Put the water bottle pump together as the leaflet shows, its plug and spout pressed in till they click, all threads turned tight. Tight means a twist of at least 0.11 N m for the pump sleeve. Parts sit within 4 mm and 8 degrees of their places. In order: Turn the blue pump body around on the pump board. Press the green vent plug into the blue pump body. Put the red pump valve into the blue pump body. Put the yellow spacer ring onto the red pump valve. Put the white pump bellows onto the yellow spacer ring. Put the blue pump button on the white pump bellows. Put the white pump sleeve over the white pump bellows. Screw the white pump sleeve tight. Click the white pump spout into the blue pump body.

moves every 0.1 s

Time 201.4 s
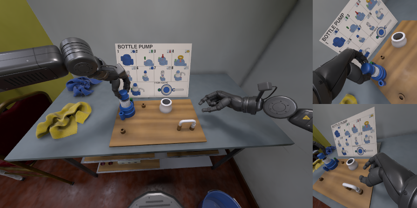C545 R552588332418557496495500600013t515527624i515567626m507544574r490540566l479539560e636554245 L463580345500600500466500406032t515478624i524431625m507431625r490457556l478458551e388533279 E497537

L499505500
L499506499
L499507499
L499507499
L499504499
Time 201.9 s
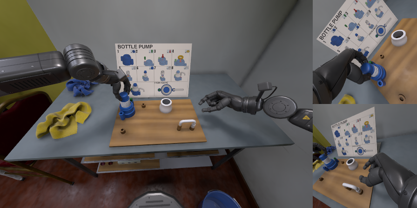C545 R552588332418557496495500600013t515527624i515567626m507544574r490540566l479539560e636554245 L463583345500600500466500406032t515478624i524431625m507431625r490457556l478458551e388534279 E497537

hold
hold
hold
L499500499t501493499i499503500m500504499
Lt501500500i500501500m500501500
Lt500501500i500499500m500499500
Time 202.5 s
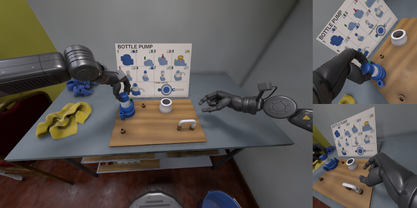C545 R552588332418557496495500600013t515527624i515567626m507544574r490540566l479539560e636554245 L463584345500600501466501406034t516479624i524430625m507431625r490457556l478458551e387535279 E497537

L500499499t500501500i500498500m500498500
L500497499t500501500i500497500m500497500
L500494499t500502500i500497500m500497500
L499485499t499508500i500492500m500491500r500502504l500501503
L501478499t499513500i500487500m500486500
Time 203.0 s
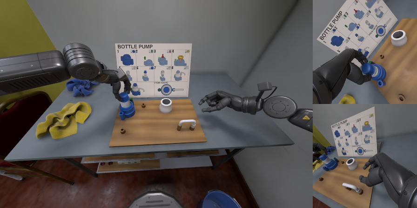C545 R552588332418557496495500600013t515527624i515567626m507544574r490540566l479539560e636554244 L463582345500600500466500406043t515483624i525425625m507425625r490457556l478459552e388534279 E497537

L511476500500497500500t500516500i499483500m500483500r500502507l501502506
L524483502500493500500t500511500m500488500r500500504e523482514
L540495505500489500500r500500504l500500503
L550505506500485500500i500498500l500500502
L555515506500481500500r500500502
